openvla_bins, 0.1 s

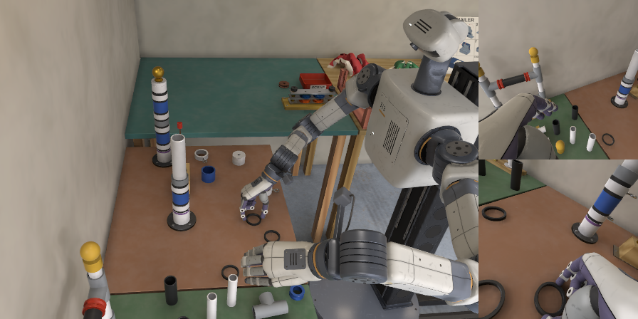R 47 190 1406, -1 92 40, -98 8 -19, 31, tips 16 14 125, 15 77 126, 6 44 73, -10 40 65, -22 39 58. L 75 197 817, -5 35 94, 100 5 3, 96, tips 15 12 123, 21 -106 124, 4 -106 125, -13 -107 122, -28 -104 102. Camera 1015, 5 -79 -61

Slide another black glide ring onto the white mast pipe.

128 128 128 128 128 128 42 128 128 128 128 128 128 128 128 128 128 128 128 128 128 128 128 128 128 128 128 128 255 128 128 128 128 128 128 128 128 128 128 128 128 128 128 128
